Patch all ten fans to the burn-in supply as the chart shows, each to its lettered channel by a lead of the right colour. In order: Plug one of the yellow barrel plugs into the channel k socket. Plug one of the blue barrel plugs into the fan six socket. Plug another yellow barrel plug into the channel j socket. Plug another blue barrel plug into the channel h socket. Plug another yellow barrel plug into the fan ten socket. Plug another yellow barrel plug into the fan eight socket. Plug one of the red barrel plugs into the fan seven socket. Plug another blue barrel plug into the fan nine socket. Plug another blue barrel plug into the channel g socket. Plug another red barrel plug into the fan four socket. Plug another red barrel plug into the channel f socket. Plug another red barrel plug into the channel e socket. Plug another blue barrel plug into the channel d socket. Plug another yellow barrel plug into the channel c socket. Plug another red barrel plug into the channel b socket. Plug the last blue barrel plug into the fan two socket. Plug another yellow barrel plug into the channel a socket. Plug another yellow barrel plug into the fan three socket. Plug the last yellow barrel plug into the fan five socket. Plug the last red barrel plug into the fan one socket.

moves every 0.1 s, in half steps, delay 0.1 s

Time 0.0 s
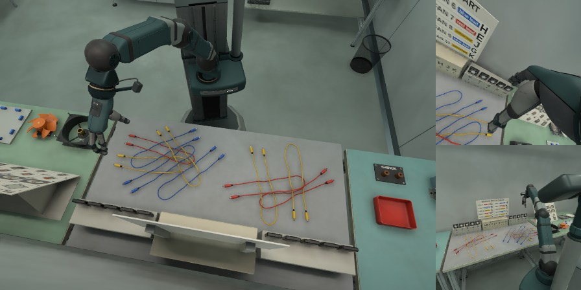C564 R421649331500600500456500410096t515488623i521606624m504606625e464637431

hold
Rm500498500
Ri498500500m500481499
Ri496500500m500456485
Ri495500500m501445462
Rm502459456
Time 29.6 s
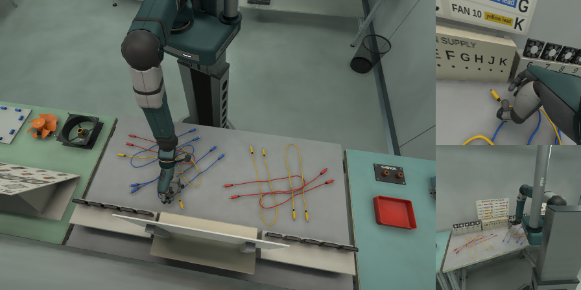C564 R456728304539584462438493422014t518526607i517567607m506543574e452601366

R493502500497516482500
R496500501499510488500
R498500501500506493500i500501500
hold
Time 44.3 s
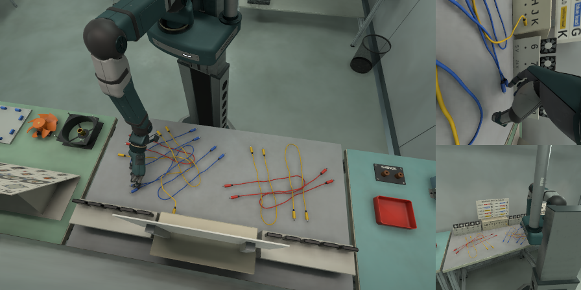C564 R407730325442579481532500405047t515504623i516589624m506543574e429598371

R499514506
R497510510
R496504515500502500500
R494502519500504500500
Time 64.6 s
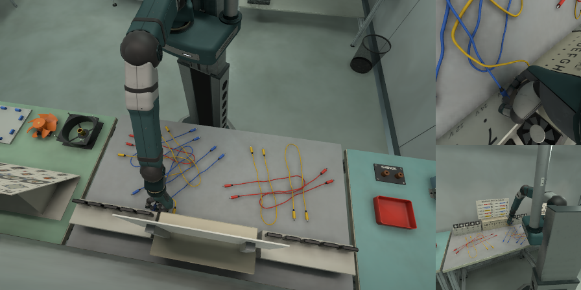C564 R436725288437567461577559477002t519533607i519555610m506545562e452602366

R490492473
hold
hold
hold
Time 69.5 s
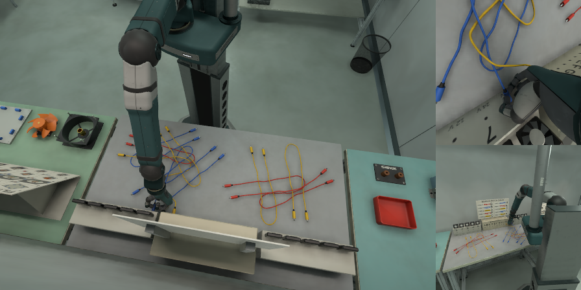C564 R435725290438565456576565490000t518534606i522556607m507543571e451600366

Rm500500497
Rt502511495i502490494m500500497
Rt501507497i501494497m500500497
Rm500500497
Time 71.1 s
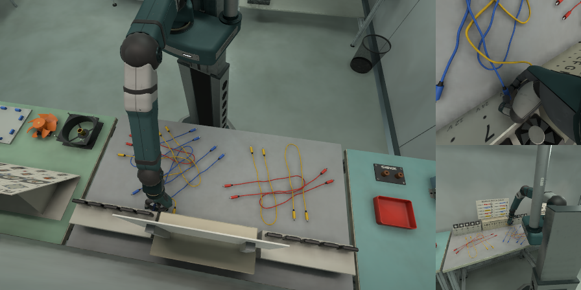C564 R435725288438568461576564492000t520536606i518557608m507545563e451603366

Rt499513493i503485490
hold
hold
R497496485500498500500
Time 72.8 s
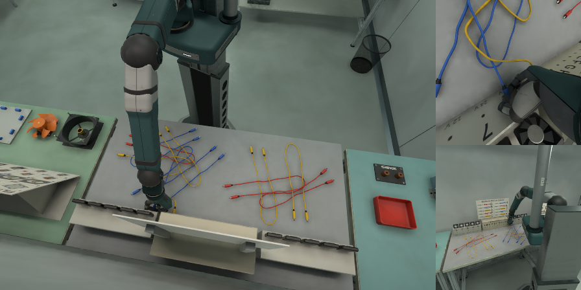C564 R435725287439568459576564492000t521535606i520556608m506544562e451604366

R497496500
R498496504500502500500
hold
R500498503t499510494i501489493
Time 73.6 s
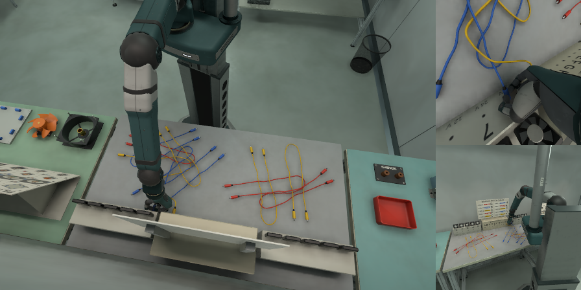C564 R435724288438568460576564491003t520534607i519559609m507545563e451602366

Rt498494500i499506499m500499505
Rt498498499m500499506
Rt498500499i499502500m500500506
Rt499501500i499500500m499500506
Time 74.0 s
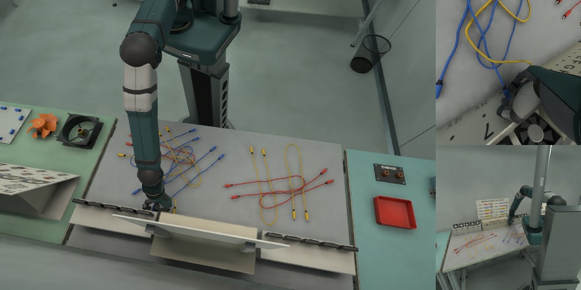C564 R435724288438568460576564491009t519530606i518565608m507544568e451602366

Ri499499500m499500506
Rt499500500
Rm500500502
hold
hold
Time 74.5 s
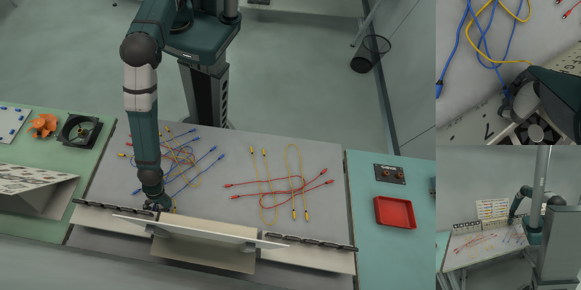C564 R435725288438568460576564491009t518530606i518564608m506543574e451602366

hold
hold
R501500502
hold
R500500500
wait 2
R507492510500498500500
R517482520t500496500i500504500
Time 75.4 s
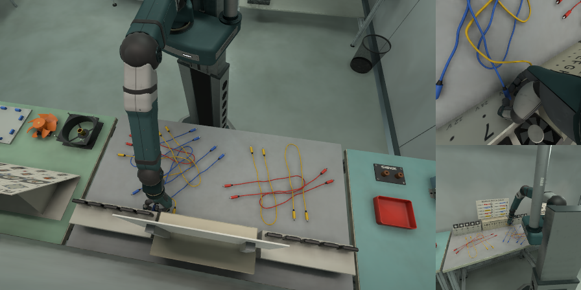C564 R435725288438568460576564491009t518530606i518564608m506543574e451602366

R522472528500498500500
R519468538
R510466552498510497500
R501466568496526491500
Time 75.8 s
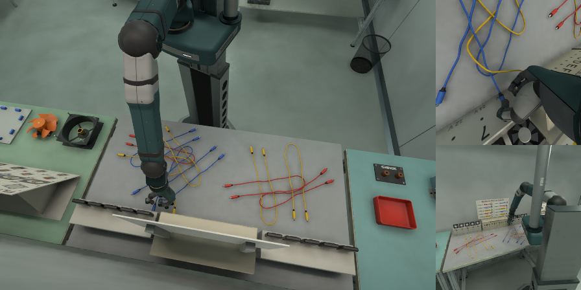C564 R439718295439568459577564492014t518526606i518568608m506544574e453590368

R494476582493546483500t499500500
R487488592490562475500
R482498599489572471500
R479504603488576469500
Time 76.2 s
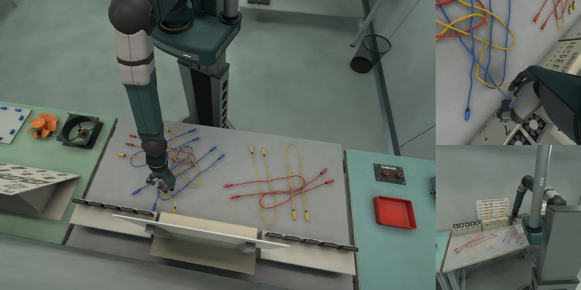C564 R438714315438575478576550458014t517526606i518568608m506544574e451578373

R478506604487576468500
R478510604487576468500
R477512602487576468500
R476514601484576467500
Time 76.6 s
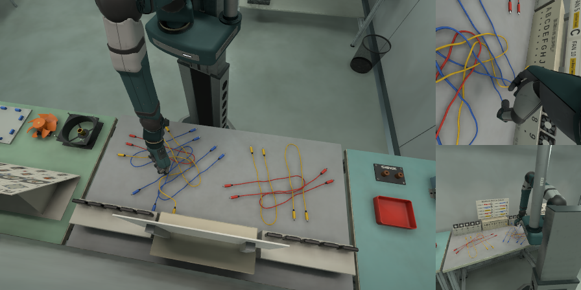C564 R435716335450586499553531421014t517526606i518568608m506544574e446574375

R476518601482576468500
R476520601482576468500
R476522598482576468500
R476524595481574469500
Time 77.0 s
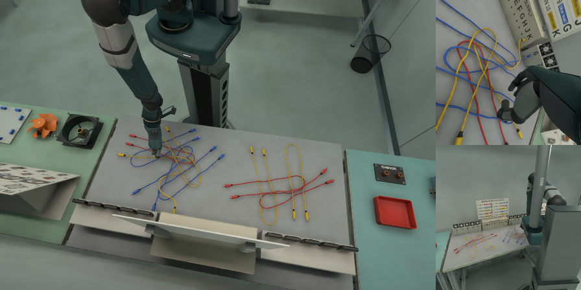C564 R431720360480598509499509400014t517526606i518568608m506544574e434579376

R477524589482568474500
R479522578484560477500
R485520565485550482500
R487518551487540485500
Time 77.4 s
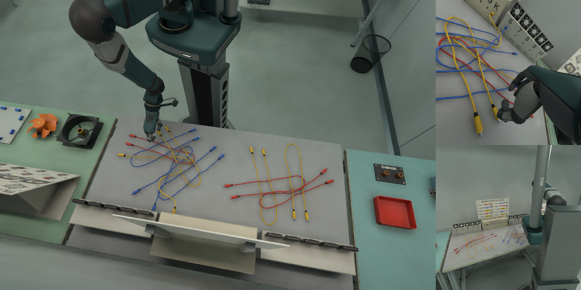C564 R428725378503600500453501412014t517526606i518568608m506544574e421592377

R490514539490530490500
R494512529494522492500
R494508519497514495500
R496504512498508497500
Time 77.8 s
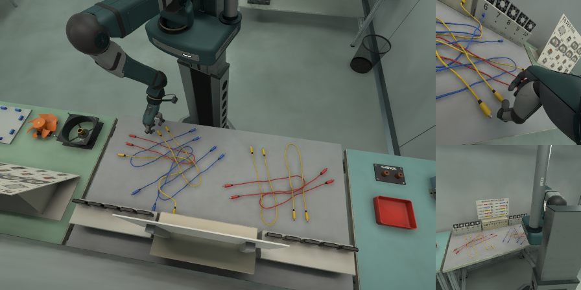C564 R426728385510599492435500424014t517526606i518568608m506544574e415599378

hold
hold
R498500501500500500500
hold
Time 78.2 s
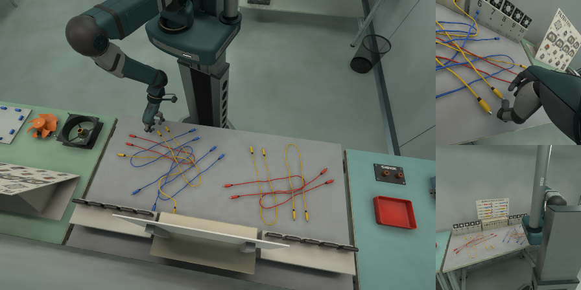C564 R426728386510599491433500426014t517526606i518568608m506544574e415599378

hold
hold
R501510484499498498500
R502520472496498498500
R502528469
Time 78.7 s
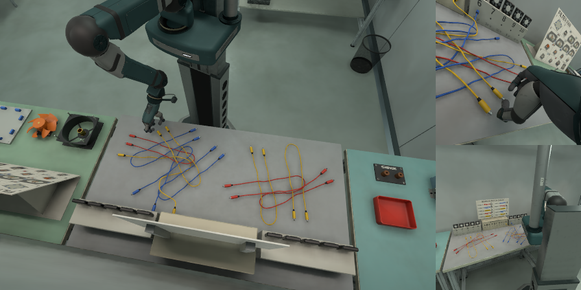C564 R426730384511599490434500425014t517526606i518568608m506544574e416601377

R503534476498500497500
R501530487
R499520496t500505500i500494500
hold
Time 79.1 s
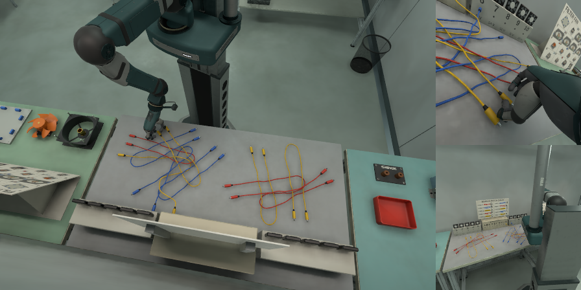C564 R427736380512599489434500425014t517526606i518568608m506544574e418606376

R500502500t501504500
Ri501495500
Ri501495500
Rt500502500i501495500
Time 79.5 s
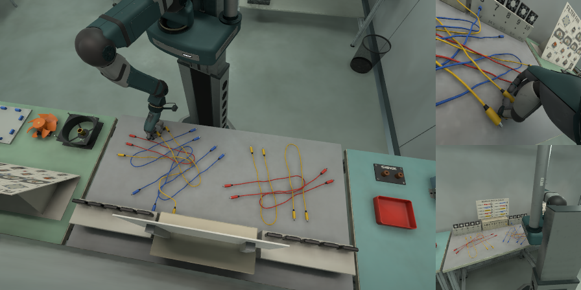C564 R427737380512599489434500425007t518531606i518562608m506544574e418606376

Rt500503500i500495500
Rt500504500i500495500
Rt500500499i500499499
Rt500501499i500498498m500500498
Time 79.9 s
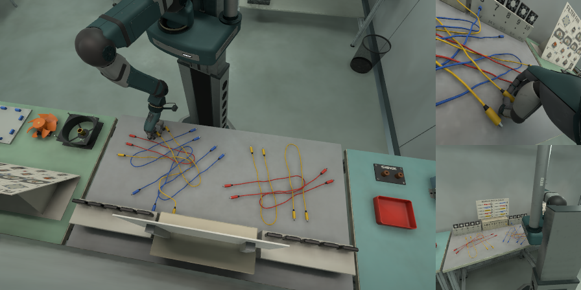C564 R427737380512599489434500425002t518533607i518557608m506544574e418606376

R500502500500498500500m500500497
R500500500503494505500t500503499i500497499m500500497
R498500501506486508500m500500497
R497500502510476515500
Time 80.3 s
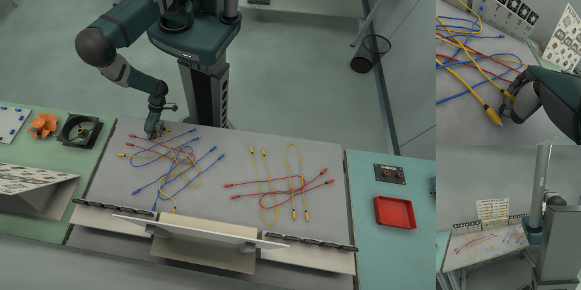C564 R427737380511599490435500424002t518533606i519557607m506544571e418606376

R494500502514468520500m500500497
R492498503516462526500
R492498503514456530500
R491500501513454532500t500501499m500500499
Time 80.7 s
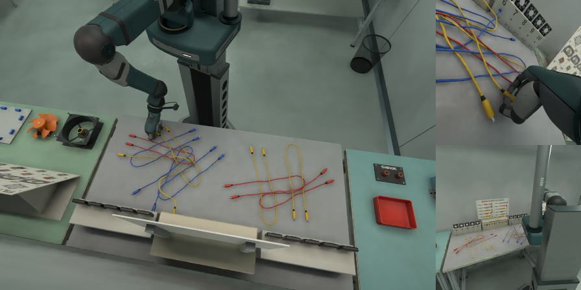C564 R424737381495600502458499409001t518534606i518557608m506544568e418604376

R491500501510456532500
R491500501507458534500
R491500501504458537500m500500501
R493502500500458539500
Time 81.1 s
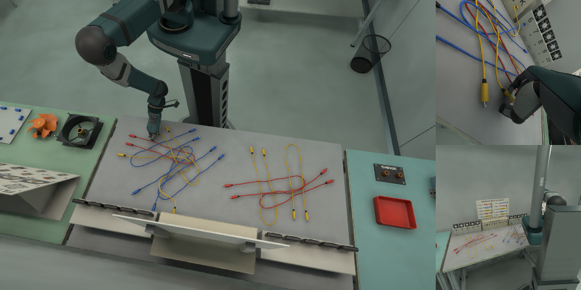C564 R422736381469595502490499400001t518534606i518557608m506544567e419606375

R494502499499462540500
R496502501497468537500
R496502501496474532500m500500499
R496502501496482525500
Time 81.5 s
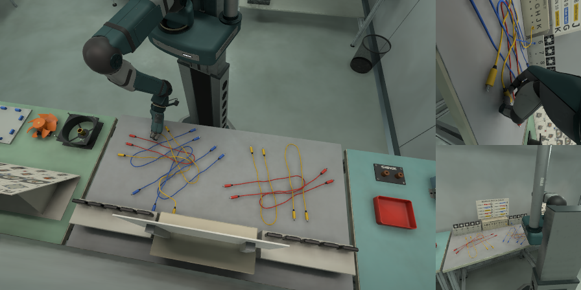C564 R420736380444582490517499401001t518534606i519557608m506544568e420615374

R497502500497486520500
R497502500498490514500
R497502500497496510500
R498502501498498504500
